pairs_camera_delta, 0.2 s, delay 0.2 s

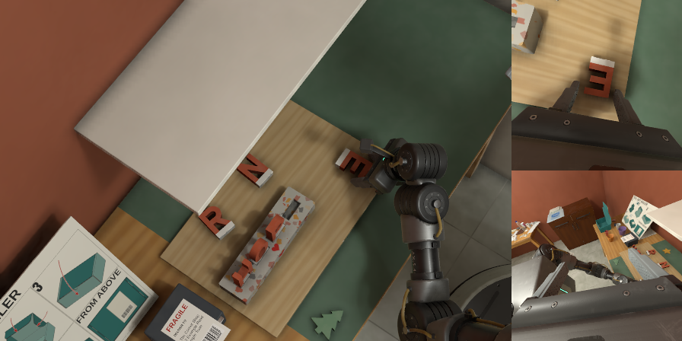R 417 -108 1152, -59 78 19, -71 -61 35, 110. L 235 -3 1723, -39 7 92, 56 -77 29, 62. Base. Camera 1634, -6 -39 -92

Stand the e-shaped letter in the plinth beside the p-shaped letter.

R: position x=+0 y=+0 z=+0 | L: position x=-2 y=+0 z=+5 rotation rx=+0.1 ry=+0.0 rz=+0.0 | base forward=+0 left=+0 turn_left=+0.0
